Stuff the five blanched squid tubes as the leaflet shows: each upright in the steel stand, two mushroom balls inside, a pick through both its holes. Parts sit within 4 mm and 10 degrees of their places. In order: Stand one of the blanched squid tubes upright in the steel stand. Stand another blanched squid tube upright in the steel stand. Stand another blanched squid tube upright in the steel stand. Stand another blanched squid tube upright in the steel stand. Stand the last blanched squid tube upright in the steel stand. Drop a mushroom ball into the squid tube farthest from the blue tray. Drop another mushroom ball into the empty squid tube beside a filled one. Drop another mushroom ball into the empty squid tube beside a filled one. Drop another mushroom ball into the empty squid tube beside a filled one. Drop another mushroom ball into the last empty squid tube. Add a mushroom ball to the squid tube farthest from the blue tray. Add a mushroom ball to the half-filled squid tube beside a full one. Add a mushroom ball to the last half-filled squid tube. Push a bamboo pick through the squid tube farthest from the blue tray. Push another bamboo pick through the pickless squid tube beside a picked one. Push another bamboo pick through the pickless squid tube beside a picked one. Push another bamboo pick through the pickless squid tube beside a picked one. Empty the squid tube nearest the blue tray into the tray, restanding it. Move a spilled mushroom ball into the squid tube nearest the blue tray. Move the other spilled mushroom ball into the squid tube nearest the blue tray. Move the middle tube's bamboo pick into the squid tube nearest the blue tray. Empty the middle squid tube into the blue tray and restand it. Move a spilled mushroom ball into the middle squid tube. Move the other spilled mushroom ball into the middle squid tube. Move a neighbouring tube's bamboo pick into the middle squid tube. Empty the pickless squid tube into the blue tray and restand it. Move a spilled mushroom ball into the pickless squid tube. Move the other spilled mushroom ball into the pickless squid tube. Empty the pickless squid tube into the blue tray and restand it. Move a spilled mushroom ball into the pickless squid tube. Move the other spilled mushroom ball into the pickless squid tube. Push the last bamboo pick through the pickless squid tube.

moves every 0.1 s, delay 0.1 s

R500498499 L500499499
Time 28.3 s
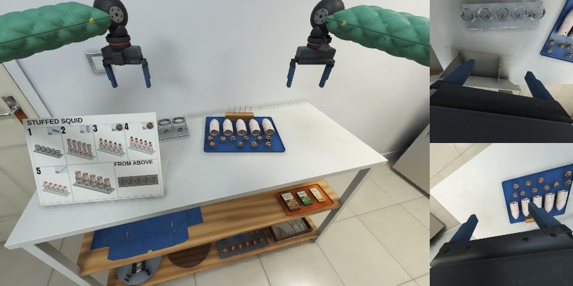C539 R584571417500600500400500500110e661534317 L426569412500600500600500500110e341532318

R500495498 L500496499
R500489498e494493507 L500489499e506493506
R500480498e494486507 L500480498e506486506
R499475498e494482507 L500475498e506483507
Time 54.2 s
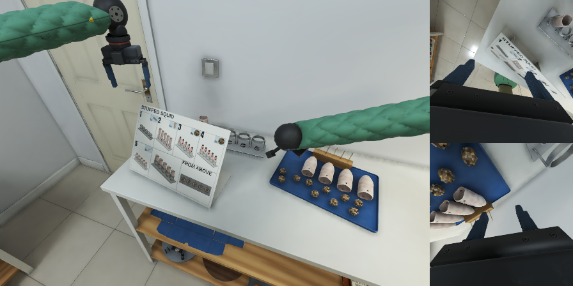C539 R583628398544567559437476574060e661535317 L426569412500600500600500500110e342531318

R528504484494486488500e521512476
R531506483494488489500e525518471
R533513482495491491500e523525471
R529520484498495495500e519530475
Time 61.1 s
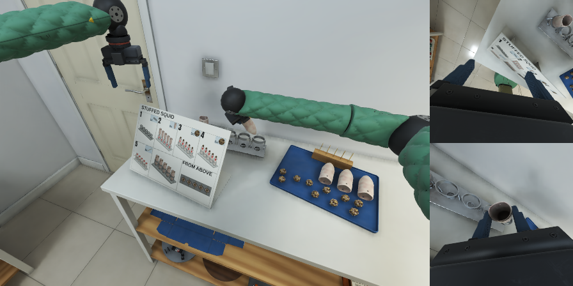C539 R534613429532571563580444523044e632574342 L426569412500600500600500500110e342531318

R481494510505513514500
R481494510505512514500
R481493510505512514500
R482493510504513514500e476510510
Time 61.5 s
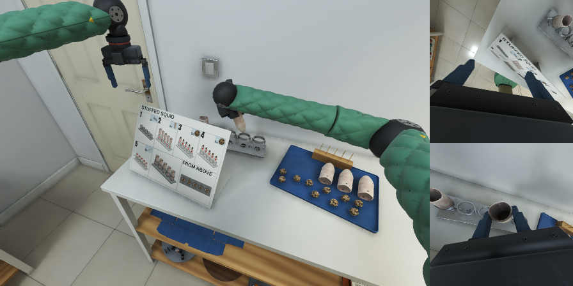C539 R526611434529573562592461502044e624579346 L426569412500600500600500500110e342531318

R481493510504513514500
R481492510504513514500
R479493511504513514500
R476492514504512513500e472497512
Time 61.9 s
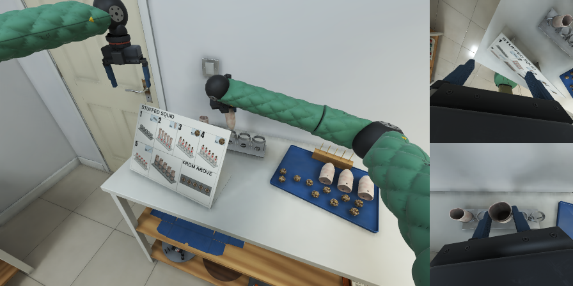C539 R516608439525575561597484480044e616583349 L426569412500600500600500500110e342531318

R471492516503512513500e468491514
R474499514502508509500e468498512
R480510510
R491513505501500501500
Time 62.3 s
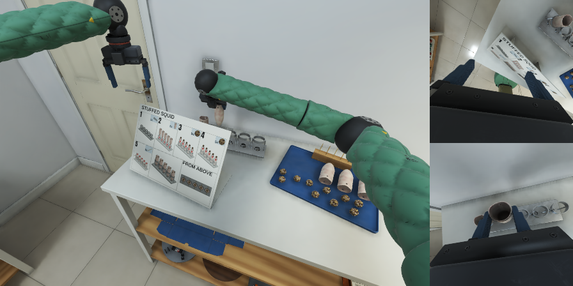C539 R505608446522577560594499466044e605582354 L426569412500600500600500500110e342531318

R498510501
R502505499
R502503499
R500502499
